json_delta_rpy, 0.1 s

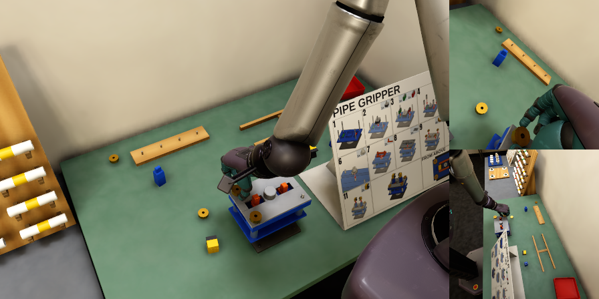R 450 88 128, 0 0 -100, 100 -8 0, 13, tips 15 27 124, 15 67 125, 6 43 74, -10 40 66, -22 39 60. Camera 64 433 807, 53 -43 -73, -63 -78 0

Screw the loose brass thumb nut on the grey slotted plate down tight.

{"arm": {"position": {"x": -0.1, "y": -0.4, "z": 0.1}, "rotation": {"roll": -0.1, "pitch": 0.0, "yaw": 1.4}, "grip": 0.15, "thumb": {"thumb_x": 0.1, "thumb_y": 1.3, "thumb_z": 0.1}}}
